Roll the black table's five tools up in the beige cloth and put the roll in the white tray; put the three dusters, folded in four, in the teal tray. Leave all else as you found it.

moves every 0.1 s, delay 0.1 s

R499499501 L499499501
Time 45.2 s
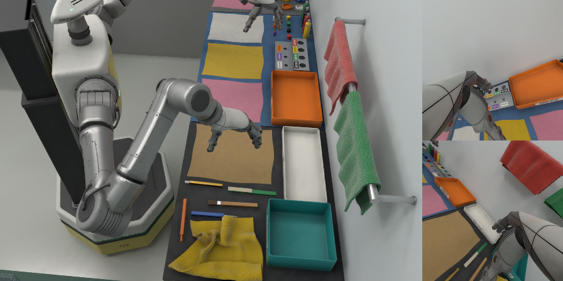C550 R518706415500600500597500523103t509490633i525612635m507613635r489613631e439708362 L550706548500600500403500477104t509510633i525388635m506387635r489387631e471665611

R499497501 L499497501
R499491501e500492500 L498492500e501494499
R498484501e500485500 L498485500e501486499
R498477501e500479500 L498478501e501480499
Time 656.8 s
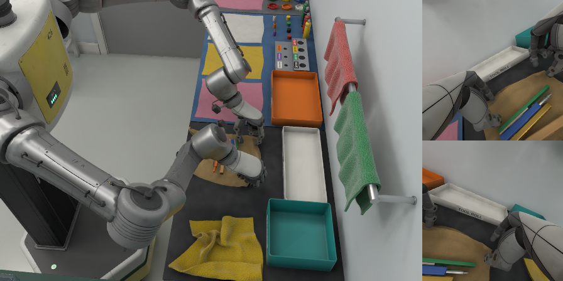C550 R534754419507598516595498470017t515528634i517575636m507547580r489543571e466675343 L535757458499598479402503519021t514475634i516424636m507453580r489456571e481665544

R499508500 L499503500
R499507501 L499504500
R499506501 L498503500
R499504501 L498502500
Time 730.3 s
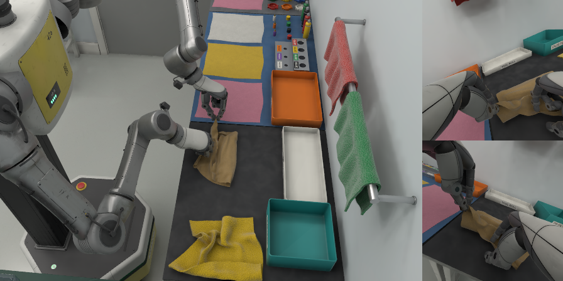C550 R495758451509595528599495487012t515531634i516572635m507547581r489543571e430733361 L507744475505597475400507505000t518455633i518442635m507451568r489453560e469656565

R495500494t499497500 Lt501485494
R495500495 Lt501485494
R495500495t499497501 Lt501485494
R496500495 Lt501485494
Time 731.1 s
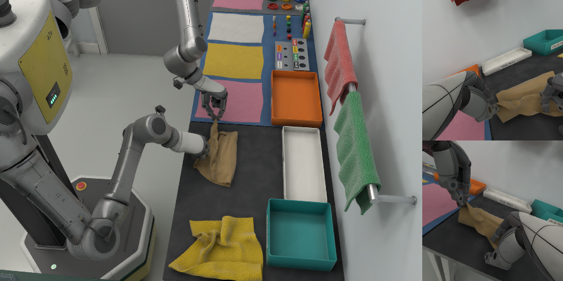C550 R492758448509595529599495487013t515530634i516572635m507547581r489543571e428734358 L507744475505597475400507505000t518455633i518442635m507451568r489453560e469656565

Lt501485494
Lt501485494
Lt501485494
Lt501485494
Lt501485494
R499501498 Lt501485494
R498501497499501500500t499495500 Lt501485494
R497501496499502500500 Lt501485494
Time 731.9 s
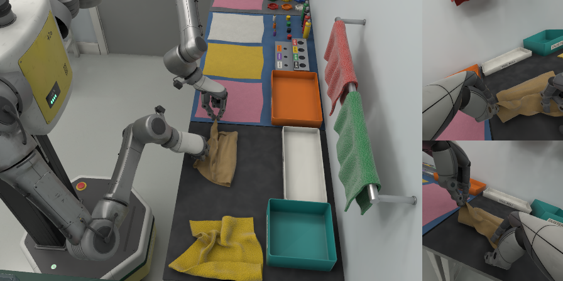C550 R491758447508596528599495487013t515530634i516572635m507547581r489543571e428734357 L507744475505597475400507505000t518455633i518442635m507451568r489453560e469656565

R496501496499503500500 Lt501485494
R495500495499503500500 Lt501485494
R494500495498504500500t499496501 Lt501485494
R494500495498504500500 Lt501485494
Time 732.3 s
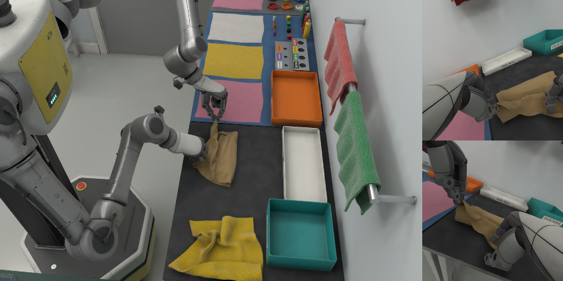C550 R490758445509596526598495482015t515528634i516572635m507547581r489543571e426735358 L507744475505597475400507505000t518455633i518442635m507451568r489453560e469656565

R495500495498504500500 Lt501485494
R496500495498503500500t500498501 Lt501485494
R496500495498503500500 Lt501485494
R496500495498503500500 Lt501485494
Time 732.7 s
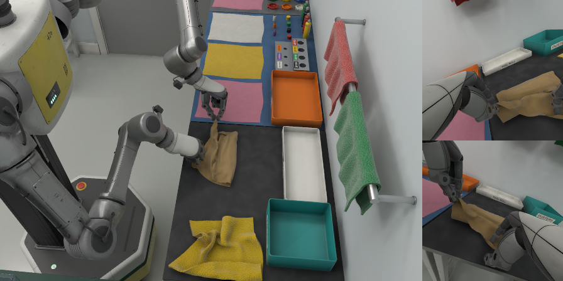C550 R488758443510597523597495477016t515527635i516572635m507547581r489543571e425736359 L507744475505597475400507505000t518455633i518442635m507451568r489453560e469656565

R496501495498503500500t500499500 Lt501485494
R496501495498503500500 Lt501485494
R496501495498503500500t500499500 Lt501485494
R496500495498503500500t500499500e501499500 Lt501485494
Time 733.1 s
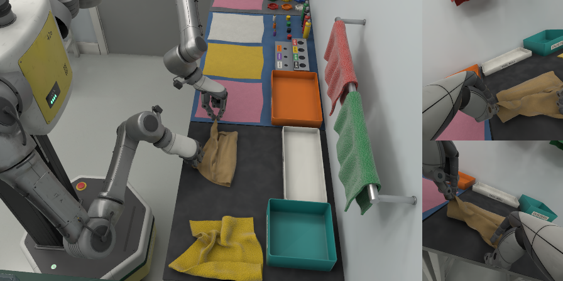C550 R487758441511597520596495473015t515528634i516572635m507547581r489543571e424736360 L507744475505597475400507505000t518455633i518442635m507451568r489453560e469656565

R497500496 Lt501485494
R498500497499501500500t500499500 Lt501485494
Lt501485494
Lt501485494
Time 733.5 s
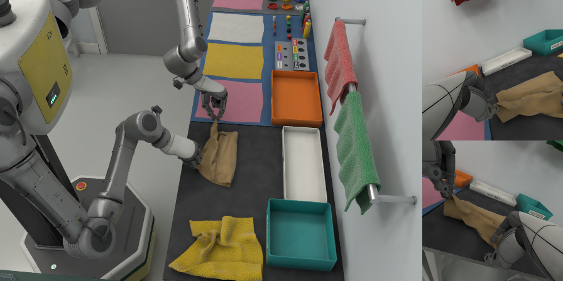C550 R487758440511598518596495471014t515529635i516572635m507547581r489543571e424736360 L507744475505597475400507505000t518455633i518442635m507451568r489453560e469656565

Lt501485494
Rt500500501 Lt501485494
Lt501485494
Lt501485494
R500500500 Lt501485494
R501501501 Lt501485494
R502500503501499500500t500500499 Lt501485494
R503500505502498499500 Lt501485494
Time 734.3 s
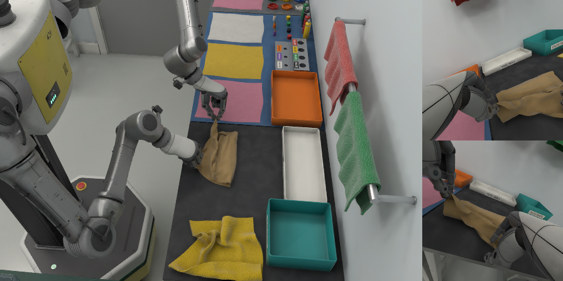C550 R487758441511598519596495471014t515529635i516572635m507547581r489543571e425736360 L507744475505597475400507505000t518455633i518442635m507451568r489453560e469656565

R504500505502497499500 Lt501485494
R504499505 Lt501485494
R505499505501498499500 Lt501485494
R505499506502498499500 Lt501485494
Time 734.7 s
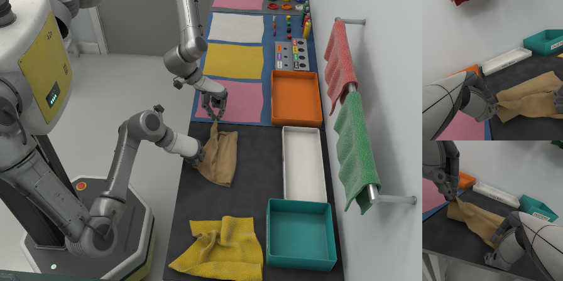C550 R489758443511597521597495475014t515529634i516572635m507547581r489543571e426735361 L507744475505597475400507505000t518455633i518442635m507451568r489453560e469656565

R505499506502498499500 Lt501485494
R504499507501498500500 Lt501485494
R504500507501498500500 Lt501485494
R504500507501498500500 Lt501485494
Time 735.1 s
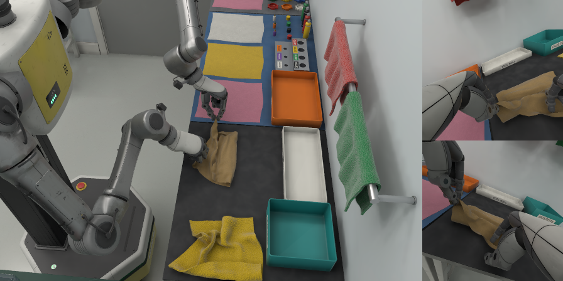C550 R491758446510597523597495477014t515529634i516572635m507547581r489543571e428735362 L507744475505597475400507505000t518455633i518442635m507451568r489453560e469656565

R504500507501498499500 Lt501485494
R505500507501498499500 Lt501485494
R504500507 Lt501485494
R503500505500499500500t500501500e507497502 Lt501485494
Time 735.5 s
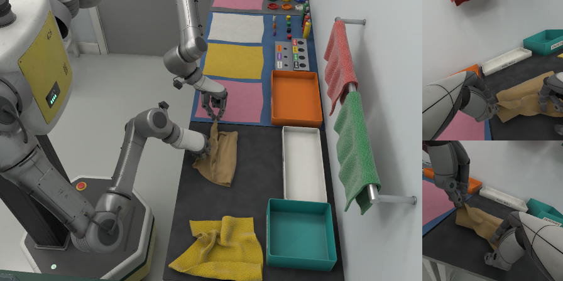C550 R494758450510597524598495480014t515529634i516572635m507547581r489543571e429735364 L507744475505597475400507505000t518455633i518442635m507451568r489453560e469656565

R502500503 Lt501485494
R501500501 Lt501485494
Lt501485494
Rt500500501 Lt501485494
Lt501485494
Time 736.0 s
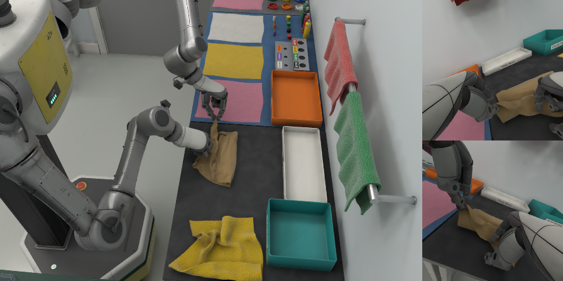C550 R494758451510597524598495481013t515530635i516572635m507547581r489543571e431734364 L507744475505597475400507505000t518455633i518442635m507451568r489453560e469656565

Lt501485494
Rt500502500i500499500 Lt501485494
R500501499500500498500 Lt501485494
Rt500503499i500497500 Lt501485494
R501501499500500498500t500505499m500500499r500500499 Lt501485494
R502501499500500498500t501506498i501496499m500500497r500500497 Lt501485494
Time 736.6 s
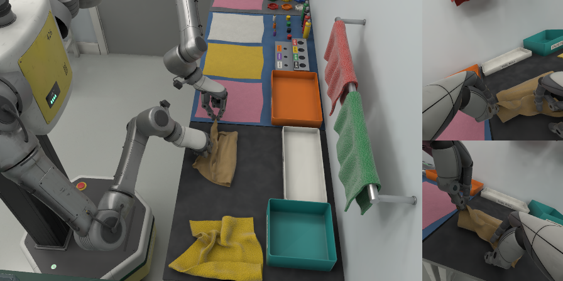C550 R495758451511596524598494481011t515531634i516570635m507547580r489543571e431734364 L507744475505597475400507505000t518455633i518442635m507451568r489453560e469656565

R501501499500500498500t500505499m500500496 Lt501485494
R501500499500500498500t500504499i500498499r500500497 Lt501485494
R500500499500500498500t500502500m500500497r500501497 Lt501485494
R500500499500500498500t500501500m500500497 Lt501485494
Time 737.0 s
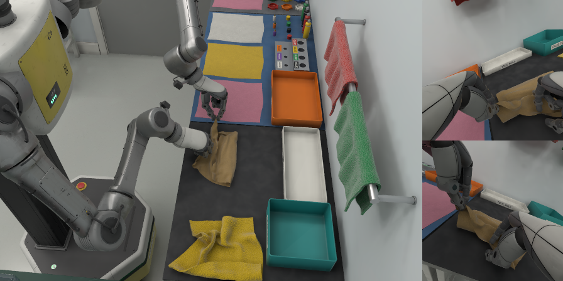C550 R496758450513596524598491481004t516536633i517567634m507547577r489544568e430734364 L507744475505597475400507505000t518455633i518442635m507451568r489453560e469656565

Rr500501498 Lt501485494
Lt501485494
Lt501485494
Lt501485494
Lt501485494
Lt501485494
Lt501485494
Lt501485494
Lt501485494
Lt501485494
Lt501485494
Lt501485494
Lt501485494
Lt501485494
Lt501485494
Lt501485494
Lt501485494
Lt501485494
Lt501485494
Lt501485494
Lt501485494
Lt501485494
Lt501485494
Lt501485494
Lt501485494
Lt501485494
Lt501485494
Lt501485494
Lt501485494
Lt501485494
Lt501485494
Lt501485494
Lt501485494
Lt501485494
Lt501485494
Lt501485494
Lt501485494
Lt501485494
Lt501485494
Lt501485494
Lt501485494
Lt501485494
Lt501485494
Lt501485494
Lt501485494
Lt501485494
Lt501485494
Lt501485494
Lt501485494
Lt501485494
Lt501485494
Lt501485494
Rt500501500i500499500 Lt501485494
R500500499t500502500m500500499r500500499 Lt501485494
R501500499500500501500t500502500i500498500m500500498 Lt501485494
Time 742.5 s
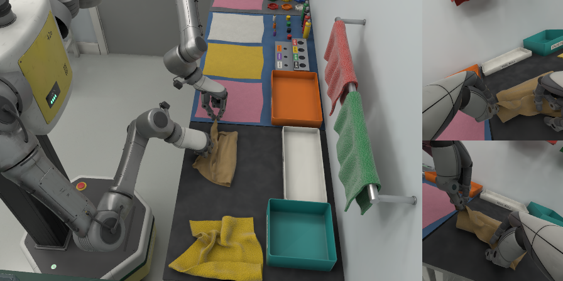C550 R496758450515596524598490481003t516537633i517566634m507547574r489545565e430734364 L507744475505597475400507505000t518455633i518442635m507451568r489453560e469656565

R502500499t500502500r500500499 Lt501485494
R502500499500500501500t500502500 Lt501485494
R501500499500500501500t500502500i500499500r500500499 Lt501485494
R501500499500500501500i500498500 Lt501485494
